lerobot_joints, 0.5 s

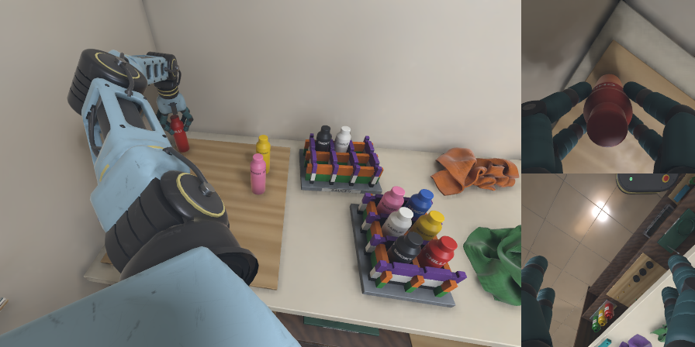R joints -8 126 23 119 -53 83 127, 379 -284 1163, 0 0 -100, 0 100 0, 112, tips 19 -66 131, 19 66 131, -19 66 131, -19 -66 131. L joints 39 106 -77 48 -61 63 -62, 160 823 991, -1 20 -98, 100 -3 -2, 29, tips 19 22 131, 19 -23 131, -19 -23 132, -19 23 132. Torso joints 751. Base. Head 62 45. Camera 90 73 1453, 33 62 -71, 88 -47 0
{"right_j1.pos": -8.2, "right_j2.pos": 126.5, "right_j3.pos": 23.1, "right_j4.pos": 118.9, "right_j5.pos": -52.5, "right_j6.pos": 82.7, "right_j7.pos": 126.8, "right_grip.pos": 100, "right_thumb_x.pos": 18.6, "right_thumb_y.pos": -65.8, "right_thumb_z.pos": 131.2, "right_index_x.pos": 18.6, "right_index_y.pos": 65.7, "right_index_z.pos": 131.2, "right_middle_x.pos": -18.6, "right_middle_y.pos": 65.7, "right_middle_z.pos": 131.2, "right_ring_x.pos": -18.6, "right_ring_y.pos": -65.7, "right_ring_z.pos": 131.2, "left_j1.pos": 38.7, "left_j2.pos": 106.2, "left_j3.pos": -77.1, "left_j4.pos": 48.0, "left_j5.pos": -61.0, "left_j6.pos": 63.2, "left_j7.pos": -61.5, "left_grip.pos": 26, "left_thumb_x.pos": 18.9, "left_thumb_y.pos": 22.0, "left_thumb_z.pos": 131.3, "left_index_x.pos": 18.6, "left_index_y.pos": -23.4, "left_index_z.pos": 130.9, "left_middle_x.pos": -18.6, "left_middle_y.pos": -22.8, "left_middle_z.pos": 131.8, "left_ring_x.pos": -18.6, "left_ring_y.pos": 23.4, "left_ring_z.pos": 131.6, "t1.pos": 750.6, "forward.pos": 0.0, "left.pos": 0.0, "turn_left.pos": 0.0, "pan.pos": 62.0, "tilt.pos": 45.0}

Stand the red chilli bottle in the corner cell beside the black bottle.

{"right_j1.pos": -8.2, "right_j2.pos": 126.5, "right_j3.pos": 23.1, "right_j4.pos": 118.9, "right_j5.pos": -52.5, "right_j6.pos": 82.7, "right_j7.pos": 126.8, "right_grip.pos": 100, "right_thumb_x.pos": 18.6, "right_thumb_y.pos": -65.8, "right_thumb_z.pos": 131.2, "right_index_x.pos": 18.6, "right_index_y.pos": 65.7, "right_index_z.pos": 131.2, "right_middle_x.pos": -18.6, "right_middle_y.pos": 65.7, "right_middle_z.pos": 131.2, "right_ring_x.pos": -18.6, "right_ring_y.pos": -65.7, "right_ring_z.pos": 131.2, "left_j1.pos": 38.7, "left_j2.pos": 106.3, "left_j3.pos": -77.1, "left_j4.pos": 48.0, "left_j5.pos": -61.0, "left_j6.pos": 63.1, "left_j7.pos": -61.5, "left_grip.pos": 8, "left_thumb_x.pos": 18.9, "left_thumb_y.pos": 5.6, "left_thumb_z.pos": 125.1, "left_index_x.pos": 18.6, "left_index_y.pos": -1.6, "left_index_z.pos": 123.1, "left_middle_x.pos": -18.6, "left_middle_y.pos": 1.4, "left_middle_z.pos": 122.1, "left_ring_x.pos": -18.6, "left_ring_y.pos": -1.3, "left_ring_z.pos": 122.0, "t1.pos": 750.5, "forward.pos": 0.0, "left.pos": 0.0, "turn_left.pos": 0.0, "pan.pos": 61.9, "tilt.pos": 44.9}
